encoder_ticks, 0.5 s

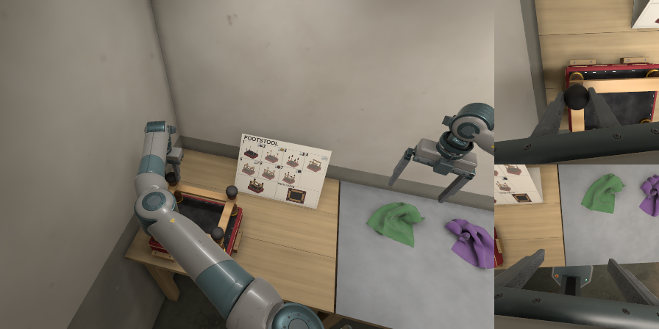R joints 113 10 -90 80 -69 97 -108, 603 32 516, 0 0 -100, 0 -100 0, 128. L joints 80 77 -83 45 -89 86 -15, 468 859 254, 0 0 -100, 30 -95 0, 48. Torso joints 841. Base. Camera -44 301 1176, 59 25 -76, 42 -91 3
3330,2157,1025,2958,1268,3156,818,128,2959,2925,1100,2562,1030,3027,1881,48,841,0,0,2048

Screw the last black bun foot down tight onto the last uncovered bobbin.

3330,2156,1025,2958,1268,3156,818,128,2944,2926,1121,2563,1023,3030,1136,38,841,0,0,2048
